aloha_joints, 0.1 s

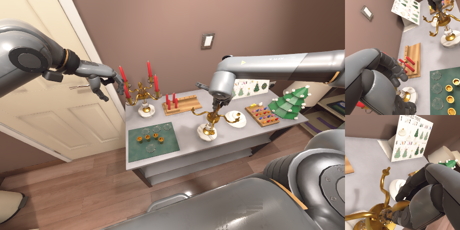R joints 96 99 -102 125 -118 83 -71, 457 -353 267, 2 -3 -100, 50 -87 3, 17, tips 17 30 124, 25 62 125, 6 64 125, -14 43 57. L joints 62 75 -38 125 98 -67 4, 509 102 410, 2 -1 -100, -48 88 -1, 39, tips 17 -19 124, 26 -75 125, 6 -75 125, -13 -40 67. Torso joints 719. Base. Head -16 50. Camera 124 -22 689, 62 -18 -77, -27 -96 0
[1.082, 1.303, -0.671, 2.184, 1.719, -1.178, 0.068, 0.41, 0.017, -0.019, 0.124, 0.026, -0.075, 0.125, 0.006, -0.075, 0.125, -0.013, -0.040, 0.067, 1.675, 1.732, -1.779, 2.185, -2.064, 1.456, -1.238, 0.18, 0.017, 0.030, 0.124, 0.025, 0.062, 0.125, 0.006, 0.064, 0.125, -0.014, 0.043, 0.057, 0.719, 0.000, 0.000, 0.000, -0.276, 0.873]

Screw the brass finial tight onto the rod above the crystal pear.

[1.080, 1.305, -0.670, 2.183, 1.720, -1.177, 0.066, 0.41, 0.017, -0.019, 0.124, 0.026, -0.075, 0.125, 0.006, -0.075, 0.125, -0.013, -0.041, 0.067, 1.672, 1.699, -1.774, 2.164, -2.043, 1.499, -1.179, 0.02, 0.018, 0.045, 0.118, 0.024, 0.055, 0.122, 0.006, 0.055, 0.122, -0.013, 0.043, 0.057, 0.719, 0.000, 0.000, 0.000, -0.278, 0.873]
